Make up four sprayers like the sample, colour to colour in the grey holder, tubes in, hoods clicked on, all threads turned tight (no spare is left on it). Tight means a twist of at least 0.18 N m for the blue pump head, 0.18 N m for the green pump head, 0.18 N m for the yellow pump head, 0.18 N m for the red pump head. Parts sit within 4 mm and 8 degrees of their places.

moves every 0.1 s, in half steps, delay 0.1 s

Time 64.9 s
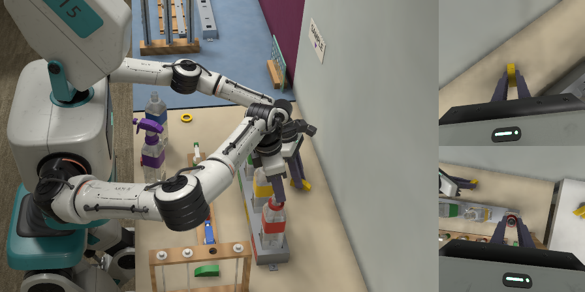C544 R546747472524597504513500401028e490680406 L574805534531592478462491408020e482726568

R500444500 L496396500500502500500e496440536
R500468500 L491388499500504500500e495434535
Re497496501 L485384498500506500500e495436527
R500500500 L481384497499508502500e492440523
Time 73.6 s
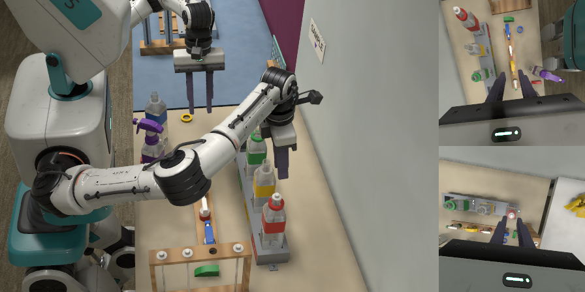C544 R545727472512599502513500401028e490671412 L494727527502598481401500487036e460681605

R500462500e500460500 L500462500e499462502
R500478500e501472498 L500478500e501474503
Le501492503
hold
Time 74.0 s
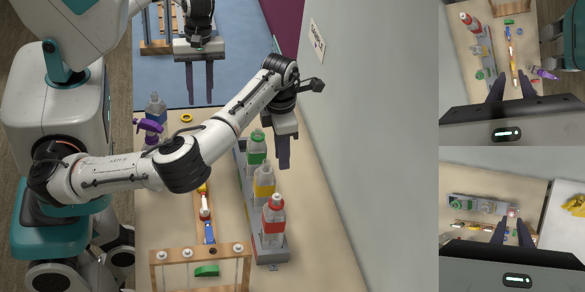C544 R545720472513599502513500401028e490663413 L494720527502598481401500487036e460673605

hold
hold
hold
L495510471496500500524
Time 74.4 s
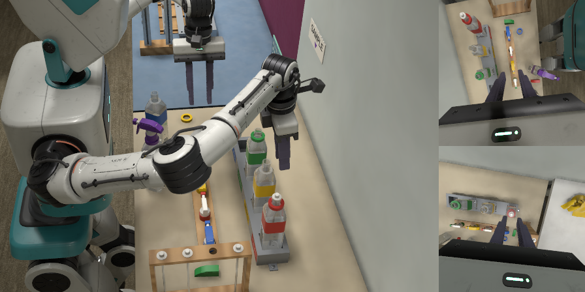C544 R545720472513599502513500401028e490663412 L494720527502598481401500487036e460674605

L488524440491500499500
L484534412488500497500e528506470
L481540391485500498500e536504459
L478544382482500498500
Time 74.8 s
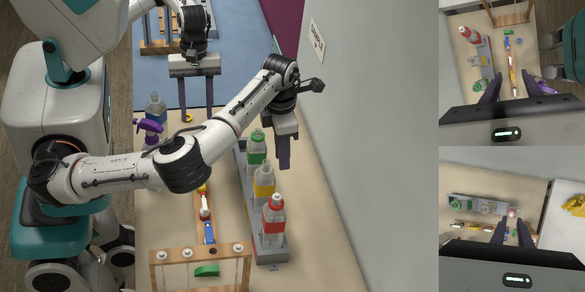C544 R545720472512599502513500401028e490663412 L492726512504597475401500487060e465675601

L478550382482500498500
L479560387482500498500
L481570396483498497500
L482584408485498498500e533540448
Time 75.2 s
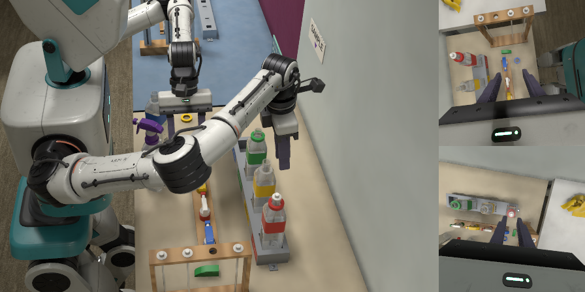C544 R545720472513599502513500401028e490663412 L487738487505593463401500487060e474679588

L484598421487500499500e528548452
L488608436489500498500
L493614451492500497500
L495620464492500497500
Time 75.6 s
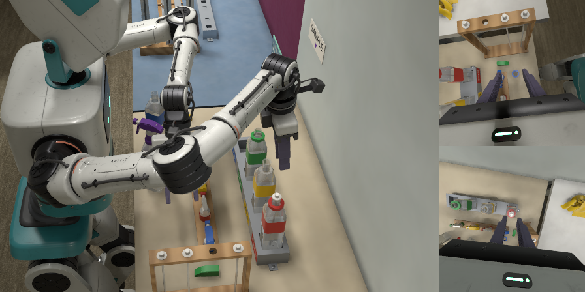C544 R545720472512599502513500401028e490663413 L484760471506589456401500486060e481689576

L495624473494500498500
L497624482e501574477
L499616490e496568481
L500592496498500499500e492558490
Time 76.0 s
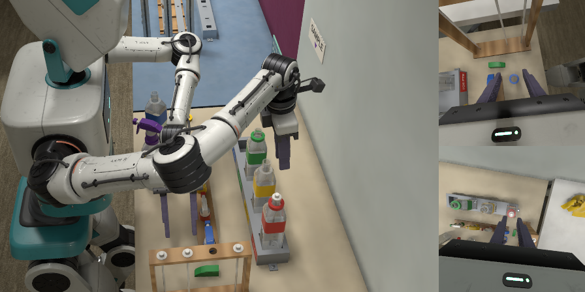C544 R545720472513599502513500401028e490663413 L483787465506588453401500487060e483706570

L502564501e492540497
L502534501
hold
hold
